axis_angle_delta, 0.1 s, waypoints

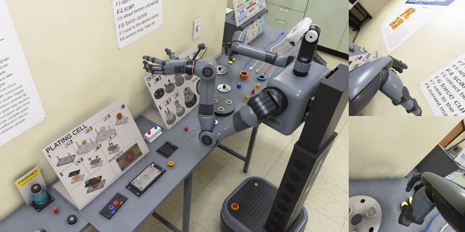R 659 -368 54, 1 0 -100, 75 -66 0, 22, tips 17 20 108, 26 72 109, 6 44 75, -13 40 67. L 495 416 471, 100 -4 2, -4 -100 -1, 96, tips 17 13 122, 29 -106 124, 6 -107 125, -18 -107 121. Base. Camera -365 1195 1167, 52 -54 -67, -71 -70 0

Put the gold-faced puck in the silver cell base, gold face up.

right position: -1.6 -0.8 -0.2; rotation: 0.00 0.00 1.00 11.5; gripper: 2.2; thumb: 0.0 0.0 0.0; index: 0.0 0.0 0.0; middle: 0.0 0.0 0.0; ring: 0.0 0.0 0.0
left position: 0.0 0.0 0.0
base: 0.0 0.0 0.0
